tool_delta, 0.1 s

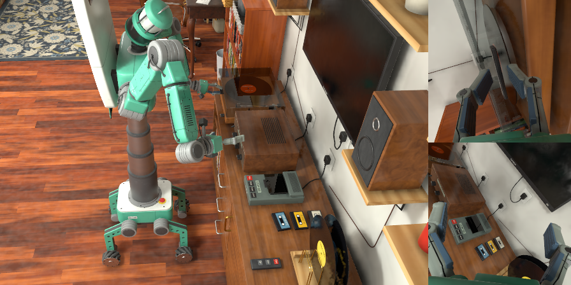R 92 1003 1189, 64 26 73, 76 -37 -53, 116. L 87 1450 2154, 96 25 9, -25 97 -2, 24. Base. Camera 1555, 2 66 75, 100 -4 0

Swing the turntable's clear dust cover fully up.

R500500500 L500500500500500500476 B500500500
